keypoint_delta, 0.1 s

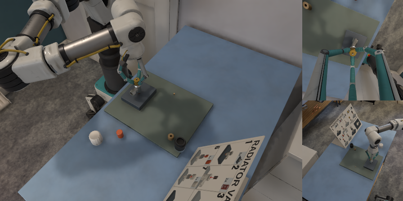R -88 666 587, 0 100 0, -69 0 73, 18, tips 0 -15 199, 14 8 199, -14 8 199. Base. Camera 779, -4 81 59, 100 5 0

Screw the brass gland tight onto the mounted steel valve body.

R500500500476500505522500495t500520493i474486489m527483488 B500500500
